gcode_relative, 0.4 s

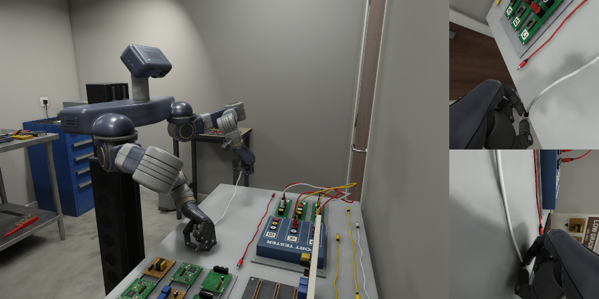R 357 -243 2, 8 -69 -72, 99 11 0, 0, tips 17 37 106, 18 59 107, 7 44 68, -10 40 61, -20 38 55. L 352 220 87, -33 28 -90, -94 -17 29, 0, tips 17 -37 106, 19 -58 108, 6 -43 65, -9 -41 58, -20 -38 54. Base. Camera 684 -921 508, -32 91 -26, 94 33 0

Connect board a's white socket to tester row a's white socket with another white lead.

T1 G91 G1 X0.1 Y3.6 Z17.1 A2.5 B-0.1 C-0.1 S0.0
T2 G91 G1 X0.3 Y-4.3 Z2.9 A-2.0 B0.1 C-0.5 S0.3
